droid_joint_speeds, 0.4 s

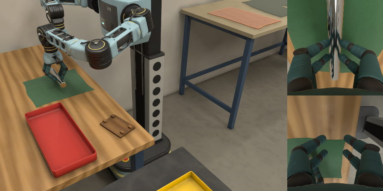R joints 95 46 -93 130 93 -88 -95, 345 -117 91, 0 1 -100, -100 0 0, 35, tips 19 -26 131, 19 25 131, -19 25 131, -19 -25 131. L joints 76 25 -80 101 78 -96 -105, 439 37 52, 0 0 -100, 100 0 0, 20, tips 19 18 129, 19 -19 130, -19 -19 131, -19 18 130. Torso joints 678. Base. Camera 706 1212 685, -46 -70 -55, -84 55 0

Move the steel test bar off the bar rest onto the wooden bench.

[-0.01, 0.04, -0.01, -0.01, -0.01, 0.01, -0.05, 0.69, 0.000, 0.000, 0.000, 0.000, 0.000, 0.000, 0.000, 0.000, 0.000, 0.000, 0.000, 0.000, 0.00, -0.05, -0.01, -0.06, 0.00, 0.00, -0.01, 0.95, 0.000, 0.000, 0.000, 0.000, 0.000, 0.000, 0.000, 0.000, 0.000, 0.000, 0.000, 0.000, 0.000, -0.001, 0.003, 0.000]
